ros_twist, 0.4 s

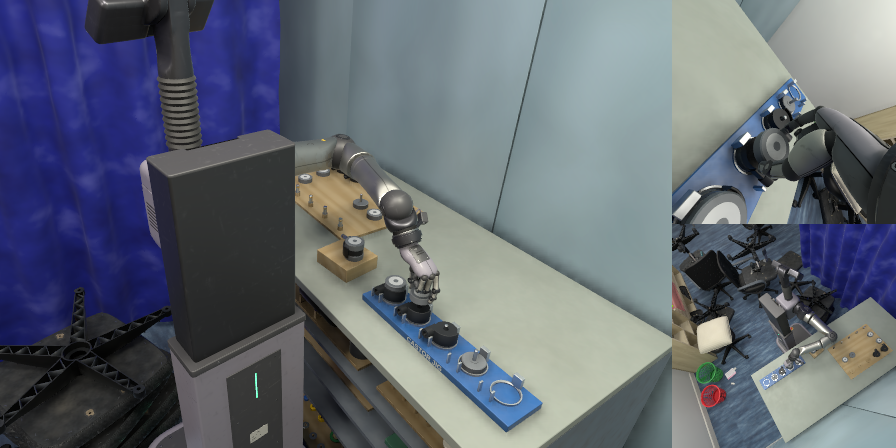R -284 -359 91, -1 -1 -100, -99 11 0, 30, tips 13 9 105, 13 65 105, 5 38 53, -8 36 47. Base. Camera -799 359 763, 64 -57 -51, -65 -76 4

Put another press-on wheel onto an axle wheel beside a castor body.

twist: {linear: {x: -0.001, y: 0.003, z: -0.011}, angular: {x: 0.00, y: 0.00, z: 0.00}}
gripper: {position: 0.014}
thumb: {thumb_x: 0.000, thumb_y: 0.000, thumb_z: 0.000}
index: {index_x: 0.000, index_y: 0.000, index_z: 0.000}
middle: {middle_x: 0.000, middle_y: 0.000, middle_z: 0.000}
ring: {ring_x: 0.000, ring_y: 0.000, ring_z: 0.000}
cmd_vel: {linear: {x: 0.000, y: 0.000}, angular: {z: 0.000}}
